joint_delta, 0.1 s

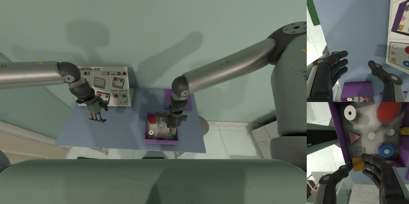R joints 103 23 -122 126 -61 4 -165, 334 -108 913, -17 -2 -98, 98 -11 -17, 25, tips 0 -20 144, 23 17 145, 0 23 147, -23 18 146. L joints 110 59 -126 124 -68 -2 -41, 417 301 937, 0 -1 -100, 98 -21 0, 49, tips 0 34 145, 23 -33 146, 0 -33 147, -23 -33 147. Torso joints 787. Base. Head 0 56. Camera 126 1 1502, 56 0 -83, 0 -100 0

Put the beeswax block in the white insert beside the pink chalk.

R470480484481509477464485t500506498i500500500m500490497r500498499 L500500500500500500500501t500500500i500500500m500500500r500501500 B500500500
